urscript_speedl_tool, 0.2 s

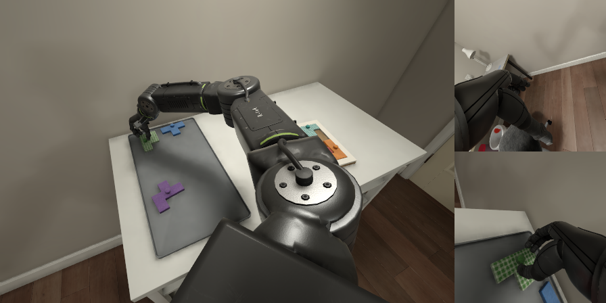R -305 523 583, 0 100 0, -87 0 49, 31, tips 12 17 104, 20 61 105, 5 61 105, -8 34 55, -18 33 50. L -402 311 -329, 0 100 0, 87 0 -49, 81, tips 13 10 103, 18 -89 104, 3 -90 105, -11 -90 102, -24 -88 86. Base. Head -61 46. Camera 1367, 0 72 69, 100 0 0

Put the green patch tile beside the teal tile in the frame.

speedl(in_tool([0.002, -0.003, 0.001, 0.00, 0.00, 0.00]), a=5) # right
rq_move(163) # right
set_thumb([0.000, 0.009, 0.000]) # right
set_index([0.000, -0.010, 0.000]) # right
set_middle([0.004, -0.006, -0.001]) # right
set_ring([0.000, 0.000, 0.000]) # right
set_little([0.000, 0.000, 0.000]) # right
speedl(in_tool([0.000, 0.000, 0.000, 0.00, 0.00, 0.00]), a=5) # left
rq_move(0) # left
set_thumb([0.000, 0.000, 0.000]) # left
set_index([0.000, 0.000, 0.000]) # left
set_middle([0.000, 0.000, 0.000]) # left
set_ring([0.000, 0.000, 0.000]) # left
set_little([0.000, 0.000, 0.000]) # left
set_base([0.000, 0.000, 0.00])
set_head([0.00, 0.00])
